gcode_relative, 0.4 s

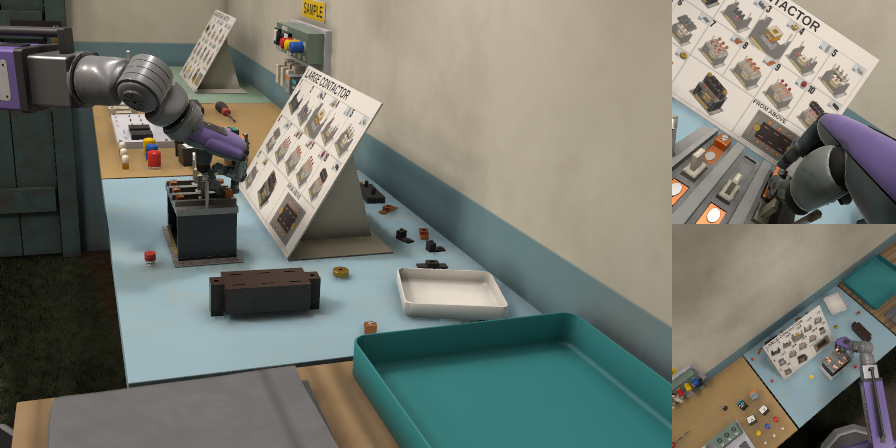R 665 -23 112, 2 19 -98, 90 43 11, 0, tips 16 39 122, 16 62 122, 7 33 73, -8 29 66, -17 31 58. Base. Camera 928 -1185 479, -6 94 -34, 99 8 5

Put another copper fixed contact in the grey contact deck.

G91 G1 X0.8 Y1.5 Z-2.6 A-2.5 B5.5 C-0.6 S0.0
